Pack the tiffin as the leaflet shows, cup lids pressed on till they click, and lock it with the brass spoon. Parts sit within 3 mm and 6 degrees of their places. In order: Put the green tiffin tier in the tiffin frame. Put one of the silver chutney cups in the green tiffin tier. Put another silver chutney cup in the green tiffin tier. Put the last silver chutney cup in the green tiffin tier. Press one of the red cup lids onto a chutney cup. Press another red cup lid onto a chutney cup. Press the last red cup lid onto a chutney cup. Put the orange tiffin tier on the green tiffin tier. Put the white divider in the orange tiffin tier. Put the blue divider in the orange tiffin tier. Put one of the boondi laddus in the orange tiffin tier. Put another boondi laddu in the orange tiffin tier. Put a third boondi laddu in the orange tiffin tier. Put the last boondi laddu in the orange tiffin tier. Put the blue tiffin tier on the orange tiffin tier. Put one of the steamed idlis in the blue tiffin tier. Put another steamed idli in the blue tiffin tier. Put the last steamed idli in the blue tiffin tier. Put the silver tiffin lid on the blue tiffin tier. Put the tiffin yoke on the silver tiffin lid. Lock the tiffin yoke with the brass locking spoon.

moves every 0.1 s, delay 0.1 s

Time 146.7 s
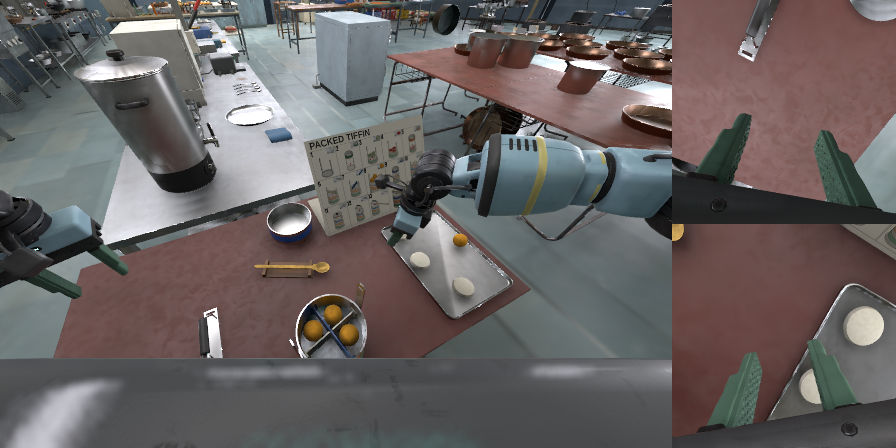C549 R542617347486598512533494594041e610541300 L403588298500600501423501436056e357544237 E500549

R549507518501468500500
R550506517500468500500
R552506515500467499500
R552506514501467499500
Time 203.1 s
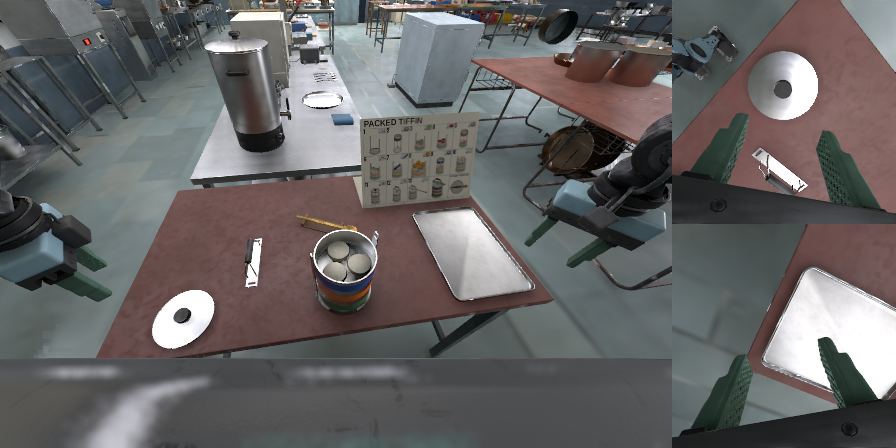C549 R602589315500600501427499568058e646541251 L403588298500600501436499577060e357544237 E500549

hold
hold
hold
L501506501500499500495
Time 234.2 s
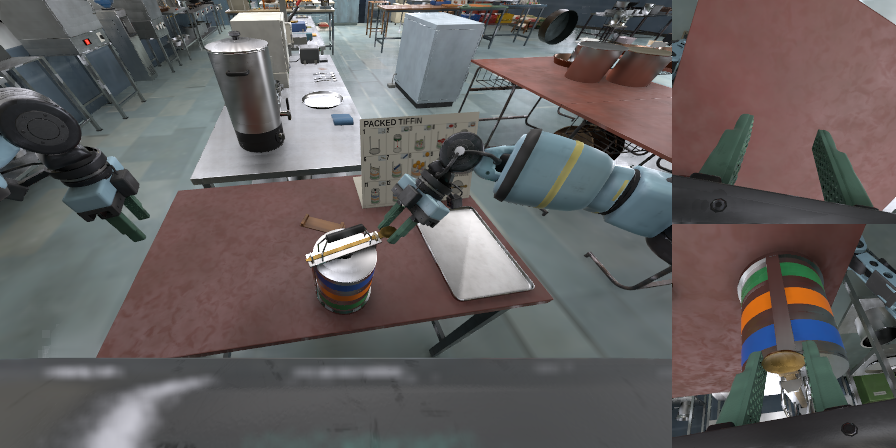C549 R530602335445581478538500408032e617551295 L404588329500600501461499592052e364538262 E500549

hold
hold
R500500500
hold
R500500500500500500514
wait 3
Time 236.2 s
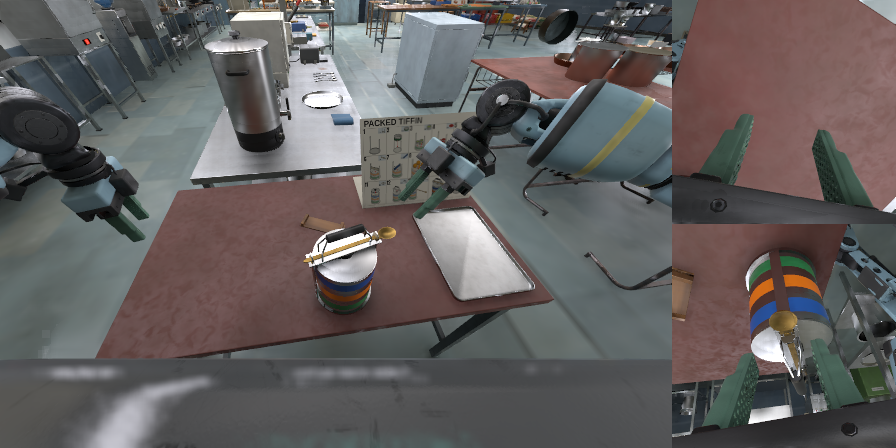C549 R541581339445581478538501408046e621541292 L404588328500600501461499592052e364538262 E500549

R506487502
R502495501
hold
hold
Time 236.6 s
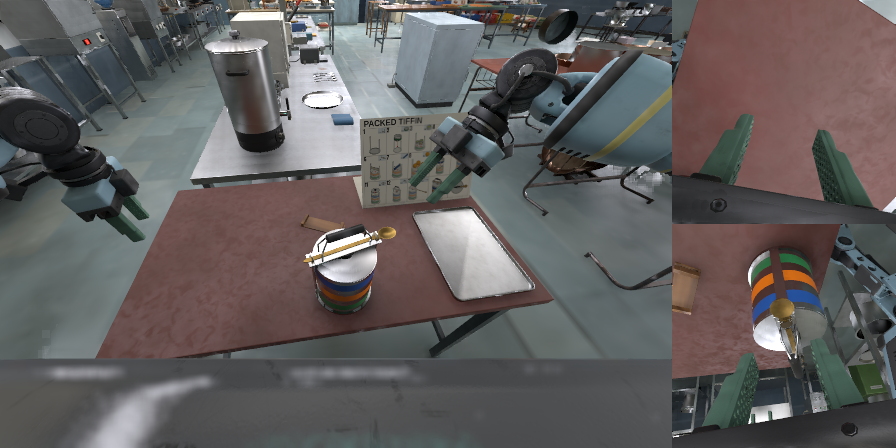C549 R544575340445581478538500408046e621539291 L404588328500600501461499592052e364538262 E500549

R500500500
hold
hold
hold
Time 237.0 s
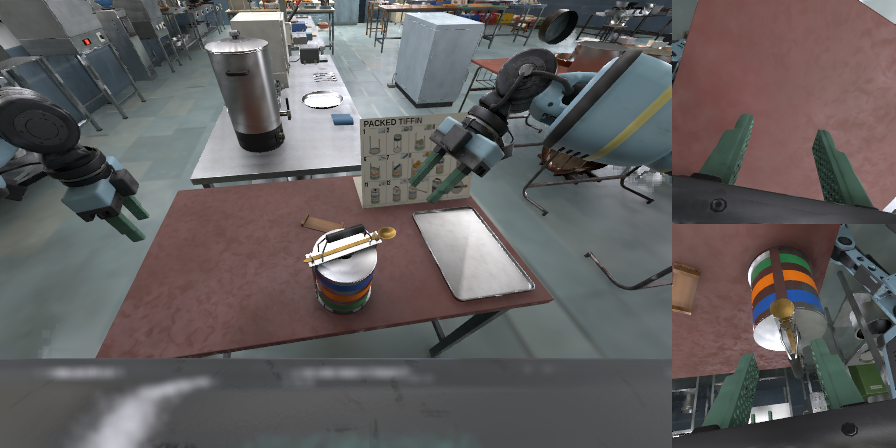C549 R544575340445581478538500408046e621539291 L404588328500600501461499592052e364538262 E500549

hold
hold
hold
hold
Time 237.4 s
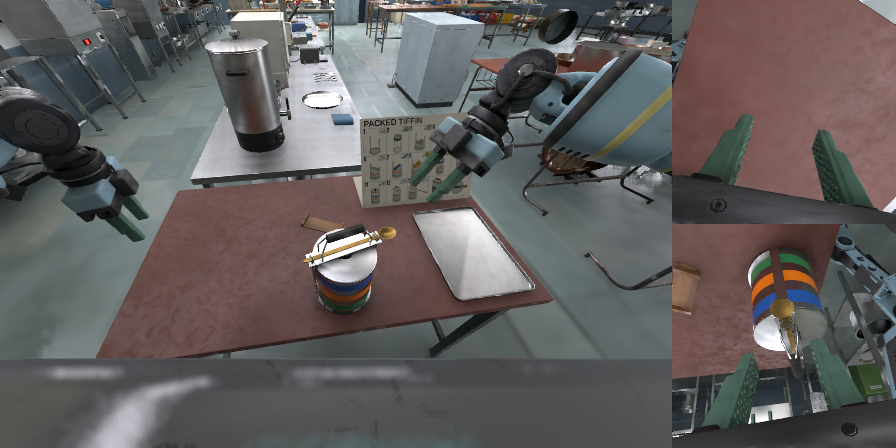C549 R544575340445581478538500408046e621539291 L404588328500600501461499592052e364538262 E500549

done
